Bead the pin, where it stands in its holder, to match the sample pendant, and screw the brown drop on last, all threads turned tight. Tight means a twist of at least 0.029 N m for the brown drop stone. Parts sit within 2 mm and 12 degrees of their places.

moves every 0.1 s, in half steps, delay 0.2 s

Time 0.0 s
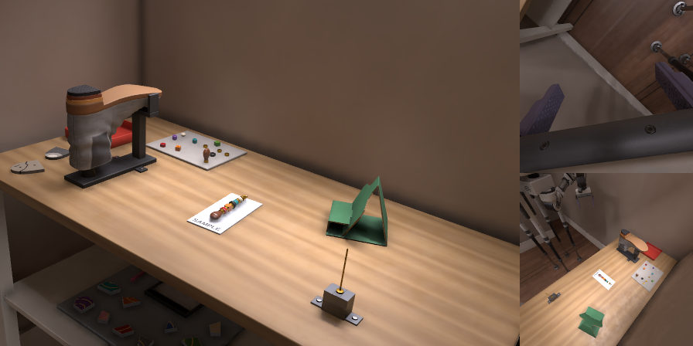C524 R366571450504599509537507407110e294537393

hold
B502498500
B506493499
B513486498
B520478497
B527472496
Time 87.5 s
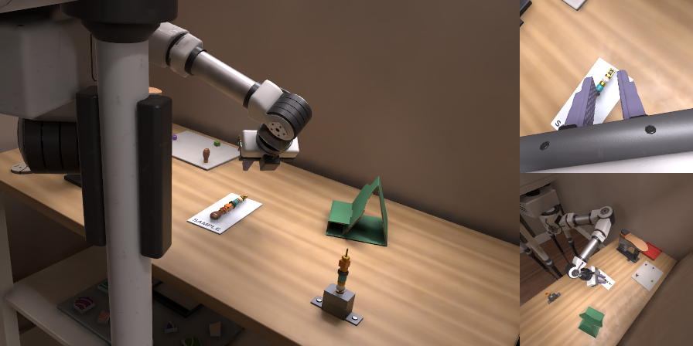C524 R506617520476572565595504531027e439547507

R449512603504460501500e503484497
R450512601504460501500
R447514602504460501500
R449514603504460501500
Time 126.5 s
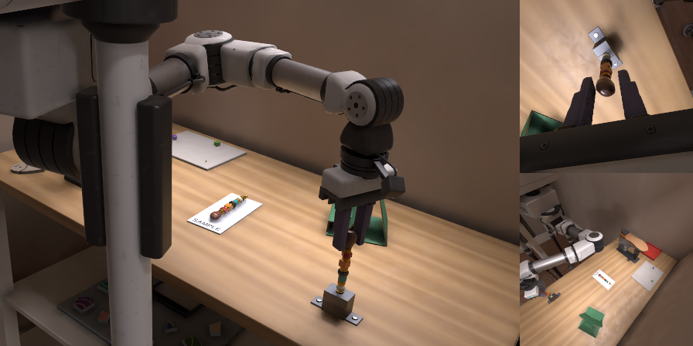C524 R545610434500600500422500437029e484557499

R500500500500384500500
R500498500500384500500
R500500500498408499497
R500500500498450499500
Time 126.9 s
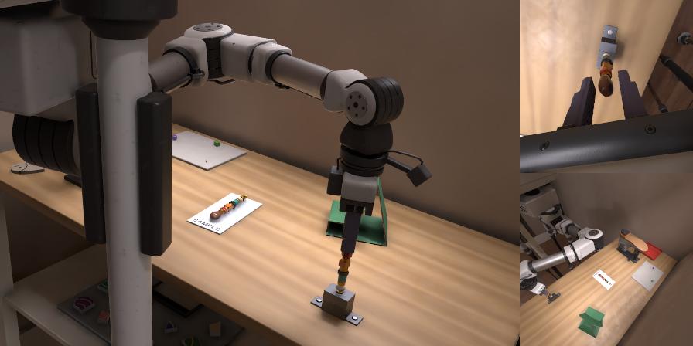C524 R545610434500600500491500400029e484553499

hold
R500500500500498500500
R500500500500500500497
hold
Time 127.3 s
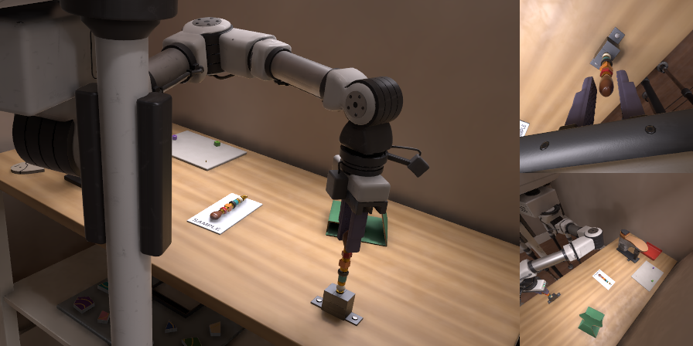C524 R545610434500600500523500403026e483551499

R500500500500500500497
hold
R500500500500500500497
hold
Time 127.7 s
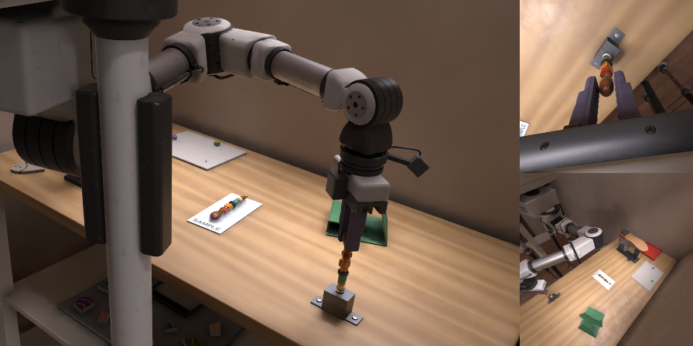C524 R545610434500600500524500403020e483551499

R500500500500500500497
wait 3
R500500500500526500500
R500500500502570501500
R500500500502606501500
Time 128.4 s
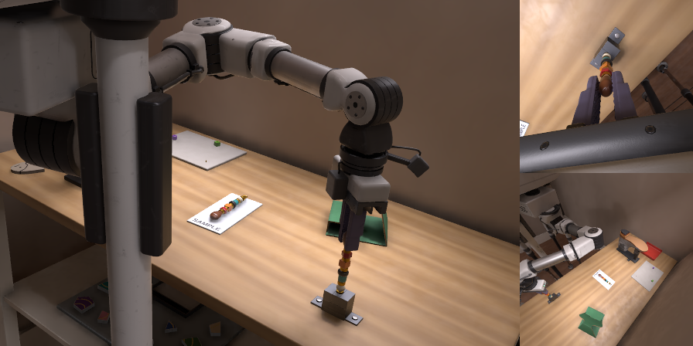C524 R545610434500600500524500403016e483551499

R500500500500620500500e506526499
R500500500500622500500
R500500500500622500500
R500500500502622501500
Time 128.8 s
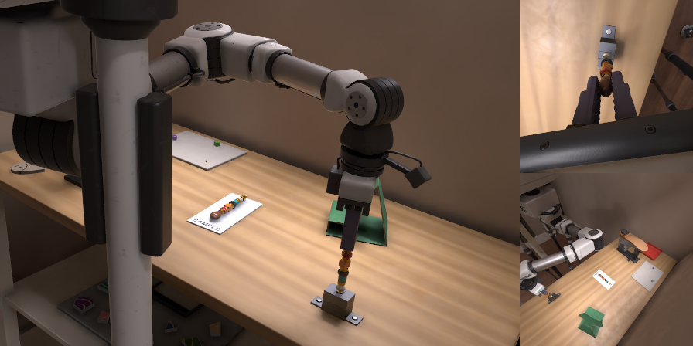C524 R545610434500600500463500407016e484554499

R500500500502622501500e506522499
R500500500502622501500
R500500500500622500500
R500500500500622500500
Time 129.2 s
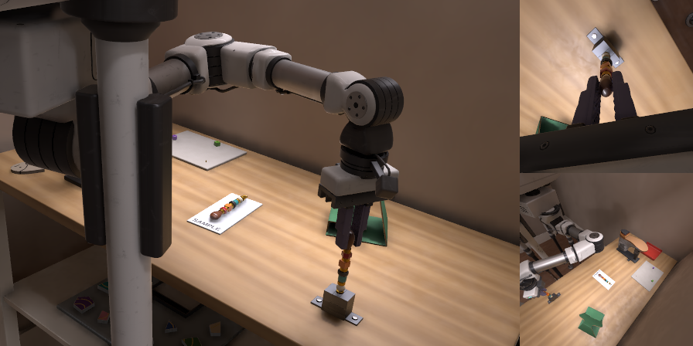C524 R545610435500600500406500465016e484558499

R500500500502622501500e502516501
R500500500502622501497
R500500500502622501500
R501500498500622500500e503518500
